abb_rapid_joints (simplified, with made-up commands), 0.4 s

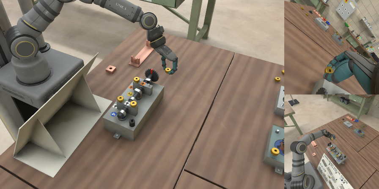R joints -57 44 -34 80 -8 36 54, 560 264 985, 0 0 -100, 98 -21 0, 18, tips 13 22 105, 18 52 106, 4 52 105. Torso joints 593. Base. Camera 836 -501 1635, -33 63 -70, 88 47 0
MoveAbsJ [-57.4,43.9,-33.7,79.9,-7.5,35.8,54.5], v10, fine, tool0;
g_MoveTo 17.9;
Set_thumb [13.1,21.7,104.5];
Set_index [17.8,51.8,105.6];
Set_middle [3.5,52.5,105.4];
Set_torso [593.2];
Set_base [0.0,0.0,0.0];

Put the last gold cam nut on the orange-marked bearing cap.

MoveAbsJ [-52.1,23.7,-31.9,103.7,-10.9,22.9,37.0], v300, fine, tool0;
g_MoveTo 3.3;
Set_thumb [14.5,33.5,101.6];
Set_index [17.1,42.8,102.8];
Set_middle [3.8,50.0,104.5];
Set_base [-0.1,-0.1,0.0];
